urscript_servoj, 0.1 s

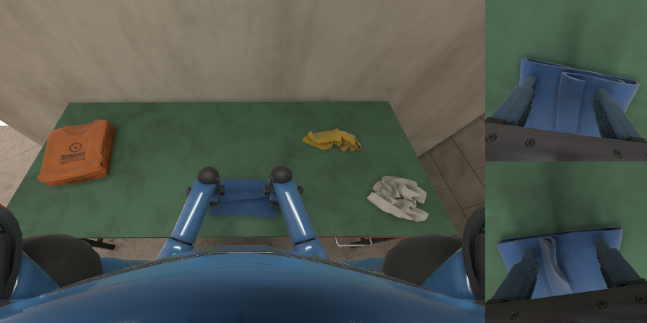R joints -15 -6 102 0 -96 -76, 389 -133 862, 0 0 -100, -100 -1 0, 76. L joints -18 -6 101 0 -95 -72, 388 118 862, 1 0 -100, 100 1 1, 76. Torso joints 790. Base. Head 0 60. Camera 97 0 1699, 50 0 -87, 0 -100 0
servoj([-0.2608, -0.1015, 1.7751, 0.0013, -1.6762, -1.3201]) # right
rq_move(49) # right
servoj([-0.3091, -0.0981, 1.7712, -0.0003, -1.6664, -1.2537]) # left
rq_move(48) # left
set_torso([0.790])
set_base([0.000, 0.000, 0.0000])
set_head([-0.0009, 1.0509])

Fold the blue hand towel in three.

servoj([-0.2576, -0.0803, 1.7521, 0.0060, -1.6916, -1.3225]) # right
servoj([-0.3032, -0.0805, 1.7522, 0.0050, -1.6815, -1.2591]) # left
set_base([0.000, 0.000, 0.0002])
